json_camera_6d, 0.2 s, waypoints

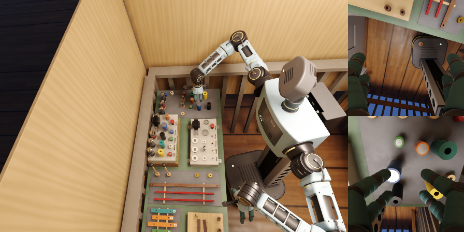R 165 -129 1516, 12 52 84, 4 -85 52, 42, tips 19 -29 131, 19 29 131, -19 29 131, -19 -29 131. L 293 386 968, 12 51 85, -19 -83 53, 112, tips 19 66 131, 19 -66 131, -19 -66 131, -19 66 131. Base. Camera 2176, -12 -51 -85
{"right": {"position": [0.165, -0.129, 1.516], "rotation": [-0.992, 0.032, 0.122, 0.037, -0.852, 0.522], "gripper": 0.042, "thumb": [0.019, -0.029, 0.131], "index": [0.019, 0.029, 0.131], "middle": [-0.019, 0.029, 0.131], "ring": [-0.019, -0.029, 0.131]}, "left": {"position": [0.293, 0.386, 0.968], "rotation": [-0.974, 0.226, 0.002, -0.191, -0.829, 0.526], "gripper": 0.112, "thumb": [0.019, 0.066, 0.131], "index": [0.019, -0.066, 0.131], "middle": [-0.019, -0.066, 0.131], "ring": [-0.019, 0.066, 0.131]}, "base": [0.000, 0.000, 0.000]}

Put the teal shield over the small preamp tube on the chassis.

{"right": {"position": [0.151, -0.167, 1.542], "rotation": [-0.940, 0.334, -0.073, -0.322, -0.788, 0.524], "gripper": 0.042, "thumb": [0.018, -0.029, 0.131], "index": [0.019, 0.029, 0.132], "middle": [-0.019, 0.028, 0.131], "ring": [-0.019, -0.028, 0.131]}, "left": {"position": [0.293, 0.386, 0.968], "rotation": [-0.974, 0.226, 0.003, -0.191, -0.829, 0.525], "gripper": 0.112, "thumb": [0.019, 0.066, 0.131], "index": [0.019, -0.066, 0.131], "middle": [-0.019, -0.066, 0.131], "ring": [-0.019, 0.066, 0.131]}, "base": [0.000, 0.000, 0.000]}
